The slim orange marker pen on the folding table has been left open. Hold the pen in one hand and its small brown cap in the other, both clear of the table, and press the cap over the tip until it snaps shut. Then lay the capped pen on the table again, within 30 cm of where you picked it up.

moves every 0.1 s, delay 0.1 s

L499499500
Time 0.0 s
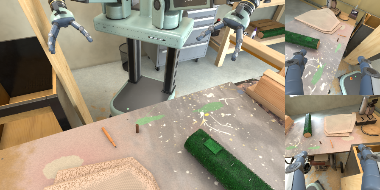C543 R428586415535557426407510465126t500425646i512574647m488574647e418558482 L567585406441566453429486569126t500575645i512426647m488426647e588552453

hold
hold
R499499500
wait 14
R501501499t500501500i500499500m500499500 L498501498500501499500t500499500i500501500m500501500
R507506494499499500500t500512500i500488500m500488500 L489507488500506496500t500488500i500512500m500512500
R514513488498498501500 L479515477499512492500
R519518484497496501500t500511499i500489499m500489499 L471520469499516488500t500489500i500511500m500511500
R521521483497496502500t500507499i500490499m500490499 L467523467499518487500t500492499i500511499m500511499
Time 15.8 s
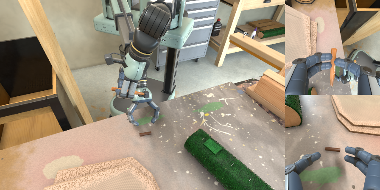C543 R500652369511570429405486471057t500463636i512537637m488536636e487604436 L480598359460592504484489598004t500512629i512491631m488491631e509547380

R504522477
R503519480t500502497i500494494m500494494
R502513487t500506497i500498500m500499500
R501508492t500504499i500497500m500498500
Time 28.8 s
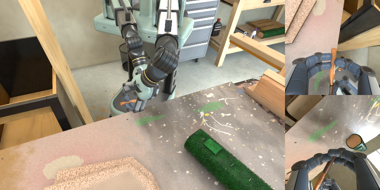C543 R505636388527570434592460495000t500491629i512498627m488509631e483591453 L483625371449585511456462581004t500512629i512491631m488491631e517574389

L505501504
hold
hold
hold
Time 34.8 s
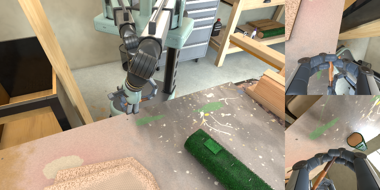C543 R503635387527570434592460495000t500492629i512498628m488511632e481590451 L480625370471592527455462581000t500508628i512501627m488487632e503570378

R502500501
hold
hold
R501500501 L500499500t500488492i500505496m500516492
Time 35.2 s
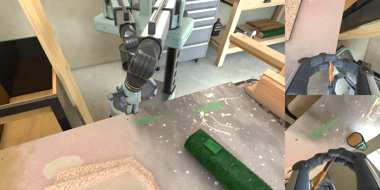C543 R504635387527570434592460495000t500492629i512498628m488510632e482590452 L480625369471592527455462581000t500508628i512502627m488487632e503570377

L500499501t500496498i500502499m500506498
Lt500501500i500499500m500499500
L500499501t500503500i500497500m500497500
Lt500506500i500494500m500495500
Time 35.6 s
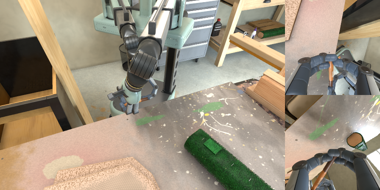C543 R504635387527570434592460495000t500492629i512498628m488510632e482590452 L480625370471592527455462581000t500509629i512502628m488487632e503570378

L500498499t500517500i500479501m500484498
L499489495t500521502i500475503m500480501
R500501499502501500500 L499479490m500487499
R501513494511504499500 L500472485496498500500i500484502m500495499
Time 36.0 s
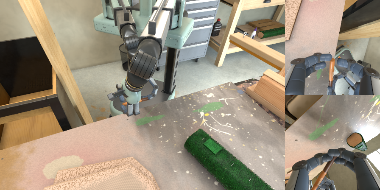C543 R504635387527570434592460495000t500492629i512498628m488510632e482590452 L480624369471592527455462581025t500522629i512486629m488474632e503570377

R502526487522509499500 L502469483490496500500
R502533483530513499500 L505470482484494500500
R501533483533516501500t500515487i500493494m500481490 L508471483480493501500i500497500
R498528485533517503500 L510470484477492501500t500500499
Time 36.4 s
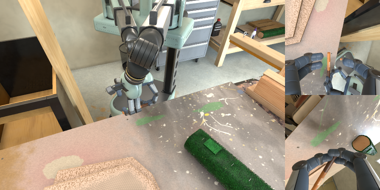C543 R504643384523581447590461480000t500492629i512498628m488510632e485591441 L480615364470594518452469582045t500532630i512471630m488469631e504561377

R497525487531518504500 L511468485475492501500
R497528489524515504500 L512466486475492501500
R498533492516510503500 L511465487476493501500
R499532495508505502500 L508474491483495501500
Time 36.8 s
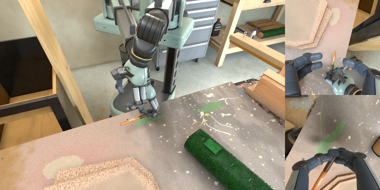C543 R504653380512596475584476451000t500492629i512498628m488510632e490592419 L484605357468594489445491583045t500532629i512470631m488469631e508552388

R499525498 L504485495
R499514500
hold
hold
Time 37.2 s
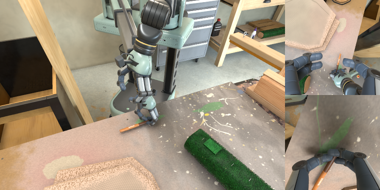C543 R503662378510598482582482446000t500492629i512498628m488510632e491599414 L486599354468591474441502581045t500532629i512470631m488469631e510549394

R500499500
hold
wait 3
L499500501
hold
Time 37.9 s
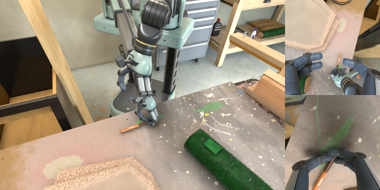C543 R503663378510598482582482446000t500492629i512498628m488510632e491600414 L486599354468591474441502581045t500532629i512470631m488469631e510549394

hold
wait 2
Rt500510492i500496496m500488495
R500498500t500502499i500499500m500497500
R500497500t500498500i500502500m500501500
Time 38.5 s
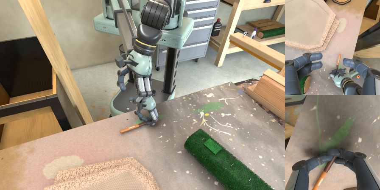C543 R503663378510598482582482446000t500492629i512498628m488510632e491600414 L486599354468591474441502581045t500532629i512470631m488469631e510549394

Rt500496500i500504500m500503500
Rt500493499i500512500m500507498
R499497501t500481500i500524502m500516498
R499488502t500485500m500516498
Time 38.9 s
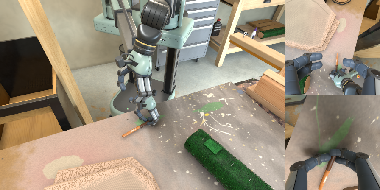C543 R503662378510598482582482446006t500486629i512504628m488515632e491599414 L486599354468591474441502581045t500532629i512470631m488469631e510549394

R498477503499500500500i500518502m500510499
R498468507495501499500m500503500
R497465511489501498500m500499500
R496465515481501496500
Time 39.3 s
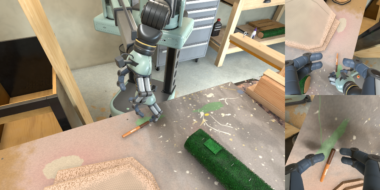C543 R503655379510597479582479446036t500473629i512525630m488527631e491594416 L486599354468591474441502581045t500532629i512470631m488469631e510549394

R495466519475501495500
R494464523471502494500
R494463524471502493500
R495472518479501495500
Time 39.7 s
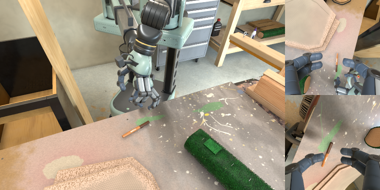C543 R501644385515587452579461453036t500473629i512526630m488526631e487589435 L486599354468591474441502581045t500532629i512470631m488469631e510549394

R497484510
R499494503496500499500
hold
hold
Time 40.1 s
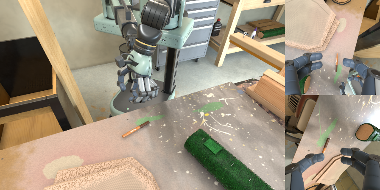C543 R501638388517579441578452459036t500473629i512526630m488526631e484588449 L486599354468591474441502581045t500532629i512470631m488469631e510549394

hold
hold
hold
hold
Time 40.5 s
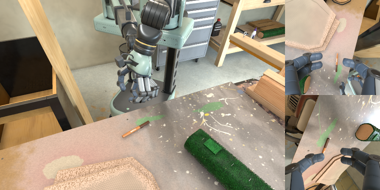C543 R501638388517578440577452459036t500473629i512526630m488526631e484588449 L486599354468591474441502581045t500532629i512470631m488469631e510549394

hold
hold
hold
hold
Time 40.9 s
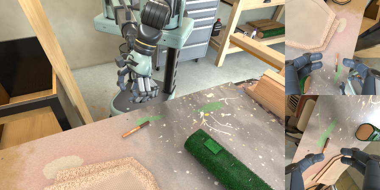C543 R501638388517578440577452459036t500473629i512526630m488526631e484588449 L486599354468591474441502581045t500532629i512470631m488469631e510549394

done
